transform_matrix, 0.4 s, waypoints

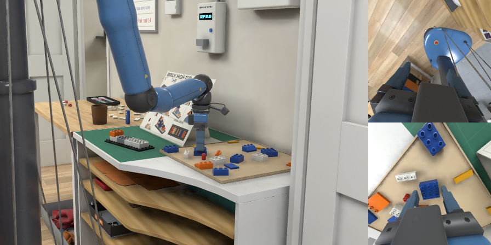R 504 -305 44, 0 0 -100, 92 38 0, 58. L 134 225 100, -9 -1 -100, 0 -100 1, 94. Base. Camera -1000 -957 451, 88 42 -19, 43 -90 1
right matrix: -0.380 0.925 -0.004 0.504 0.925 0.380 0.001 -0.305 0.002 -0.004 -1.000 0.044; gripper: 0.058
left matrix: 0.996 0.000 -0.086 0.134 -0.001 -1.000 -0.015 0.225 -0.086 0.015 -0.996 0.100; gripper: 0.094
base: 0.000 0.000 0.000

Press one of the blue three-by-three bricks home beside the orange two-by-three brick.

right matrix: -0.380 0.925 -0.002 0.504 0.925 0.380 0.000 -0.305 0.001 -0.002 -1.000 0.027
